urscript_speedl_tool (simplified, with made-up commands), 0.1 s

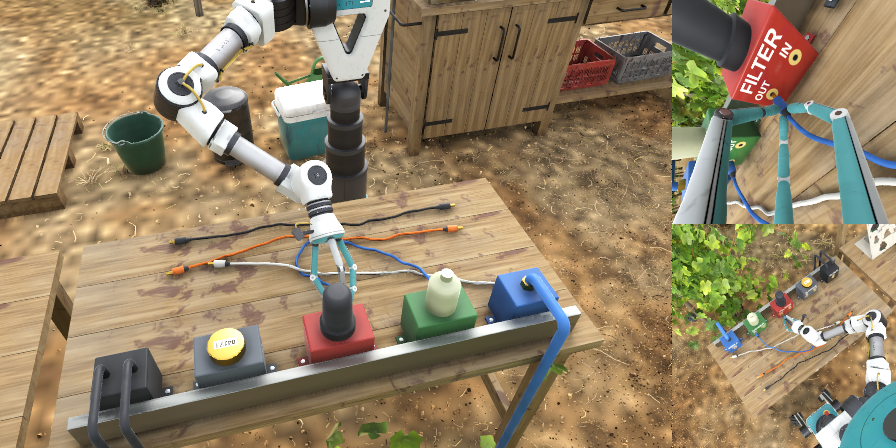R 7 896 676, 25 61 -75, -19 79 58, 10, tips 0 -13 199, 12 5 199, -8 4 199. Base. Camera 1705, -1 69 72, 100 1 0

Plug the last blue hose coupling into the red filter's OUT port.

speedl(in_tool([0.005, -0.013, 0.015, 0.00, 0.00, 0.00]), a=5)
rq_move(255)
set_thumb([0.000, 0.000, 0.000])
set_index([0.000, 0.000, 0.000])
set_middle([0.000, 0.000, 0.000])
set_base([0.000, 0.000, 0.00])
